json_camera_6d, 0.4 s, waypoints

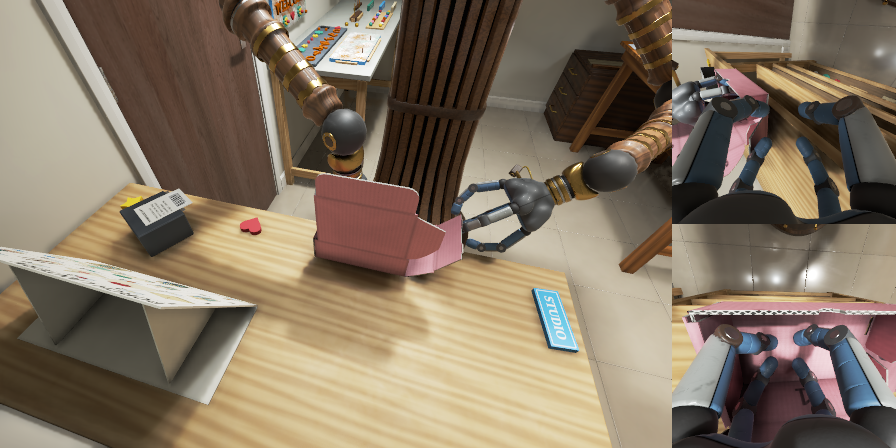R 44 29 766, 10 70 71, 52 57 -64, 37, tips 0 -26 174, 32 0 178, 0 31 178, -26 -1 175. L 314 4 747, -78 38 50, 50 -11 86, 64, tips 0 41 179, 42 0 179, -1 -42 179, -41 0 179. Base. Camera 1396, 0 -69 -73
{"right": {"position": [0.044, 0.029, 0.766], "rotation": [0.850, -0.431, 0.301, 0.516, 0.572, -0.638], "gripper": 0.037, "thumb": [0.000, -0.026, 0.174], "index": [0.032, 0.000, 0.178], "middle": [0.000, 0.031, 0.178], "ring": [-0.026, -0.001, 0.175]}, "left": {"position": [0.314, 0.004, 0.747], "rotation": [-0.379, -0.919, 0.109, 0.505, -0.107, 0.856], "gripper": 0.064, "thumb": [0.000, 0.041, 0.179], "index": [0.042, 0.000, 0.179], "middle": [-0.001, -0.042, 0.179], "ring": [-0.041, 0.000, 0.179]}, "base": [0.000, 0.000, 0.000]}

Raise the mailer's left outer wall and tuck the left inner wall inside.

{"right": {"position": [0.045, 0.035, 0.774], "rotation": [0.849, -0.438, 0.295, 0.515, 0.561, -0.648], "gripper": 0.038, "thumb": [0.000, -0.030, 0.177], "index": [0.028, 0.000, 0.176], "middle": [0.000, 0.028, 0.176], "ring": [-0.028, 0.000, 0.177]}, "left": {"position": [0.286, 0.012, 0.704], "rotation": [-0.297, -0.937, 0.181, 0.649, -0.059, 0.759], "gripper": 0.066, "thumb": [0.000, 0.042, 0.179], "index": [0.042, 0.000, 0.179], "middle": [0.000, -0.043, 0.179], "ring": [-0.042, 0.000, 0.179]}, "base": [0.000, 0.000, 0.000]}
